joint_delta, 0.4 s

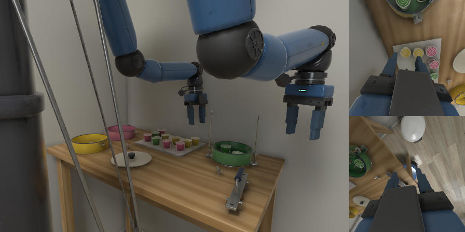R joints -6 12 92 0 -104 6, 509 -169 182, 0 0 -100, 0 -100 0, 50. L joints 12 12 81 7 -94 -100, 506 278 123, 2 -13 -99, -100 -3 -1, 50. Torso joints 845. Base. Camera -47 -449 317, 51 84 -19, 86 -51 2

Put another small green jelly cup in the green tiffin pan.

R500500500500500500500 L635395623533462440500 B500500500
